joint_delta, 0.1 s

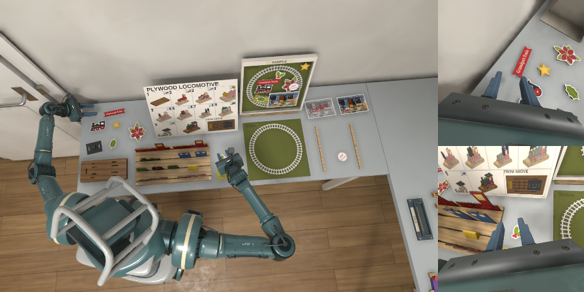R joints 25 82 -41 127 -115 37 13, 440 -264 122, 59 40 -70, 57 -82 1, 30. L joints 39 51 -22 56 -85 74 -72, 569 433 62, 43 -56 -71, -80 -61 -1, 39. Torso joints 385. Base. Camera 92 -318 1398, 29 6 -96, 18 -98 -1

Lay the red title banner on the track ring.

L493497490556490485551500 B500500500
